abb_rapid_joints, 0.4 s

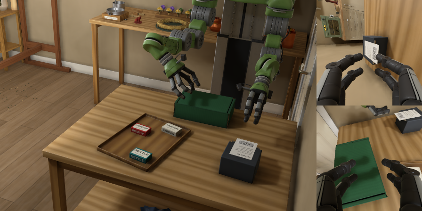R joints 5 54 36 20 96 -128 68, 702 -59 136, 7 75 -66, 98 -17 -9, 55, tips 18 -36 147, 18 35 147, -18 49 146, -18 -36 147. L joints 3 30 45 44 24 -68 13, 844 220 143, 88 -3 -48, -48 2 -88, 26, tips 18 21 147, 18 -21 146, -18 -21 146, -18 21 146. Torso joints 554. Base. Camera 2108 322 808, -83 -31 -46, -37 93 5
T_ROB_R: MoveAbsJ [4.7,53.9,36.0,19.5,96.0,-128.2,67.6], vmax, fine, tool0;
T_ROB_R: g_MoveTo 54.9;
T_ROB_R: Set_thumb [18.2,-36.3,146.9];
T_ROB_R: Set_index [18.4,34.6,146.8];
T_ROB_R: Set_middle [-18.4,48.6,146.4];
T_ROB_R: Set_ring [-18.4,-35.6,146.8];
T_ROB_L: MoveAbsJ [3.2,30.3,45.2,43.9,24.0,-68.1,13.3], vmax, fine, tool0;
T_ROB_L: g_MoveTo 26.4;
T_ROB_L: Set_thumb [18.3,21.0,146.5];
T_ROB_L: Set_index [18.4,-21.4,146.4];
T_ROB_L: Set_middle [-18.4,-21.1,146.5];
T_ROB_L: Set_ring [-18.4,21.1,146.3];
Set_torso [554.3];
Set_base [0.0,0.0,0.0];

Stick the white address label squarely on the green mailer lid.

T_ROB_R: MoveAbsJ [6.4,59.1,32.1,16.9,100.2,-134.2,59.5], vmax, fine, tool0;
T_ROB_R: g_MoveTo 40.0;
T_ROB_R: Set_thumb [18.2,-27.3,146.9];
T_ROB_R: Set_index [18.4,26.9,146.9];
T_ROB_R: Set_middle [-18.4,48.5,146.5];
T_ROB_R: Set_ring [-18.4,-27.9,146.9];
T_ROB_L: MoveAbsJ [3.7,35.3,41.4,40.3,24.2,-64.5,10.9], vmax, fine, tool0;
T_ROB_L: g_MoveTo 26.6;
T_ROB_L: Set_thumb [18.3,20.9,146.6];
T_ROB_L: Set_index [18.4,-21.3,146.5];
T_ROB_L: Set_middle [-18.4,-20.9,146.5];
T_ROB_L: Set_ring [-18.4,20.9,146.4];
Set_base [0.0,-0.1,0.0];
